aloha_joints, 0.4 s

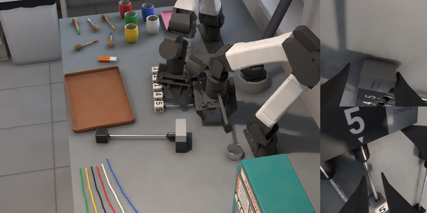R joints 57 15 115 22 89 68, 249 71 25, 25 41 -88, 13 89 44, 25. L joints 45 -25 146 45 70 -49, 169 153 23, -8 -40 -91, 99 -13 -3, 72. Camera 532 1309 1115, -13 -74 -66, -98 18 -2
[0.792, -0.433, 2.550, 0.783, 1.229, -0.859, 0.96, 0.996, 0.260, 2.012, 0.376, 1.557, 1.186, 0.33]

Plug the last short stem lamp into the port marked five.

[0.743, -0.451, 2.388, 0.922, 1.217, -0.898, 1.00, 0.988, 0.173, 1.957, 0.532, 1.559, 1.166, 0.74]
